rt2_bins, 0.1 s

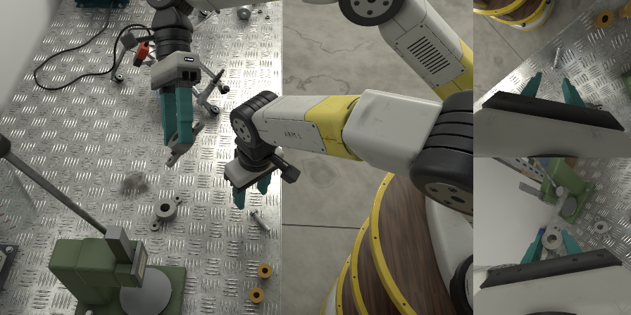R 691 -49 250, -10 81 -57, 61 -41 -68, 46. L 558 -53 61, 4 -5 -100, 76 65 0, 50. Camera 544 435 848, 5 -60 -80, -100 -7 -2

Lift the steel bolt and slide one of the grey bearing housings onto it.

0 128 128 128 128 128 128 171 128 129 123 128 128 129 161
